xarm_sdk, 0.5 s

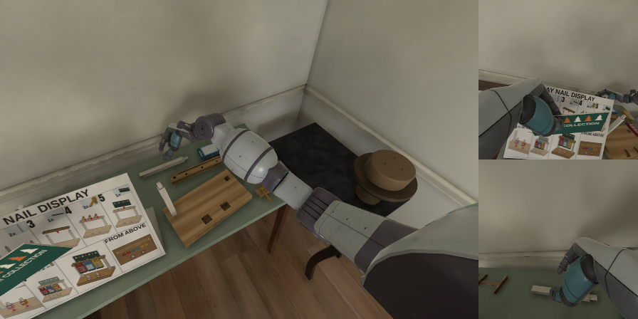R 787 26 883, -9 69 -71, 100 9 -3, 18, tips 21 31 153, 23 85 155, 9 54 93. L 406 393 1059, 22 -70 -68, -95 -31 1, 0, tips 22 -51 153, 24 -69 154, 9 -56 79. Base. Camera 140 -30 1511, 60 -25 -76, -38 -92 0
right.set_servo_cartesian([787.0, 25.7, 883.3, -177.4, -44.4, 93.5])
right.set_gripper_position(130)
right.move_thumb(21.2, 30.9, 152.9)
right.move_index(22.8, 85.1, 154.7)
right.move_middle(8.9, 54.1, 92.6)
left.set_servo_cartesian([405.6, 393.0, 1059.4, 179.3, -47.2, -71.2])
left.set_gripper_position(0)
left.move_thumb(21.6, -51.3, 152.7)
left.move_index(24.5, -69.3, 154.3)
left.move_middle(8.6, -56.3, 78.6)
base.move(0.0, 0.0, 0.0)

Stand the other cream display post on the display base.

right.set_servo_cartesian([789.8, 31.2, 859.5, -178.0, -44.2, 91.5])
right.move_thumb(21.4, 30.9, 152.9)
right.move_index(22.8, 85.2, 154.7)
right.move_middle(8.9, 54.0, 92.6)
left.set_servo_cartesian([405.6, 393.0, 1059.6, 179.3, -47.2, -71.3])
left.move_thumb(22.7, -62.0, 148.8)
left.move_index(25.8, -60.0, 151.2)
left.move_middle(8.6, -55.8, 78.9)
